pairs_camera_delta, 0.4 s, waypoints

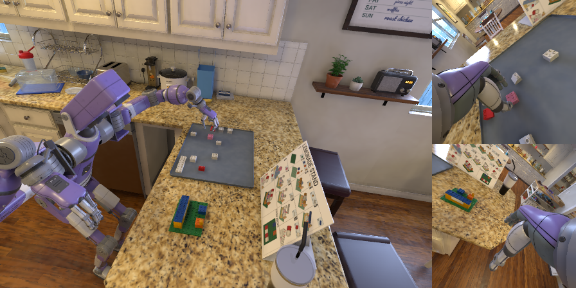R -377 190 608, -8 81 58, 96 22 -18, 96, tips 15 -12 123, 21 106 124, 4 106 125, -13 107 122. L -44 -99 1331, -8 81 58, -98 -17 11, 39, tips 15 -20 124, 24 -74 126, 6 -74 125, -10 -40 66. Base. Camera 782, 8 -81 -58

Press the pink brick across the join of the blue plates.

R: position x=+0 y=+0 z=+0 | L: position x=+2 y=-8 z=+14 rotation rx=+0.2 ry=+0.0 rz=-0.1 grip=+1 thumb thumb_x=+0 thumb_y=+1 thumb_z=+0 index index_x=+0 index_y=+0 index_z=+0 middle middle_x=+0 middle_y=+1 middle_z=+0 ring ring_x=+0 ring_y=+0 ring_z=+0 | base forward=+0 left=+0 turn_left=+0.0
